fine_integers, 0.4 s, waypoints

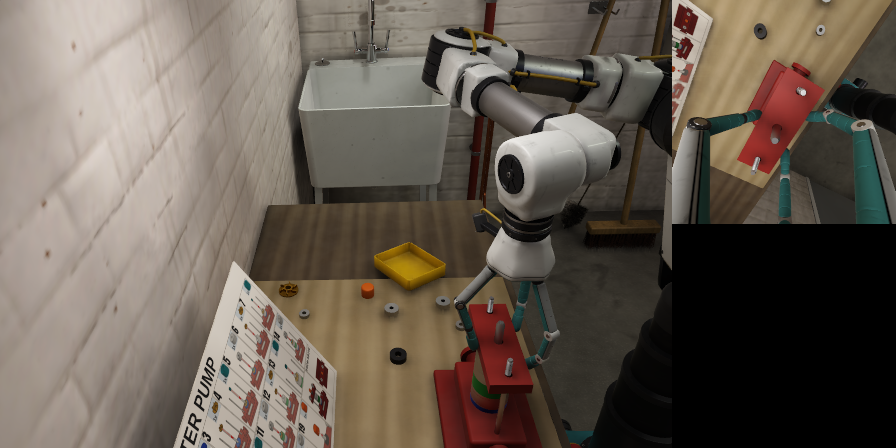R 370 164 193, 0 0 -100, -100 -2 0, 72, tips 0 -44 199, 34 23 199, -35 23 199. Camera 560 731 788, 7 -83 -56, -100 -5 -5
36963,16352,19257,22445,-21974,-8,7212,0,-4445,19950,3447,2254,19913,-3514,2256,19947

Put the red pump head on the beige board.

36633,16383,19258,22449,-21960,-32,3889,0,-1297,19174,1069,-99,19177,-1202,-102,19195
